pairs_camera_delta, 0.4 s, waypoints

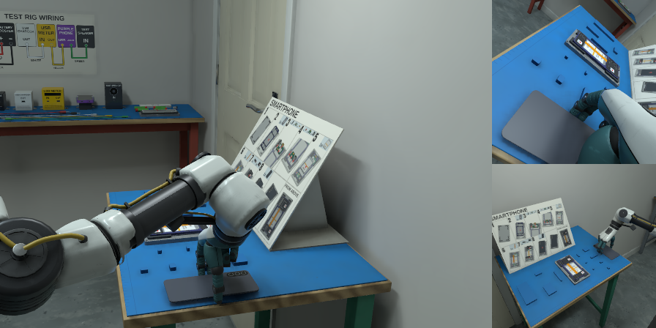R -63 216 904, -4 95 30, -30 -30 90, 74, tips 15 1 124, 24 90 125, 6 90 125, -10 40 66, -22 40 60. Base. Camera 480, 4 -96 -28

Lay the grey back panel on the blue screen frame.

position x=+0 y=+1 z=+0 rotation rx=-0.1 ry=+0.0 rz=+0.0 grip=-17 thumb thumb_x=+1 thumb_y=+14 thumb_z=+0 index index_x=-1 index_y=-7 index_z=+0 middle middle_x=+0 middle_y=-7 middle_z=+0 ring ring_x=+0 ring_y=+0 ring_z=-5 little little_x=+1 little_y=+0 little_z=-4 | base forward=+0 left=+0 turn_left=+0.0
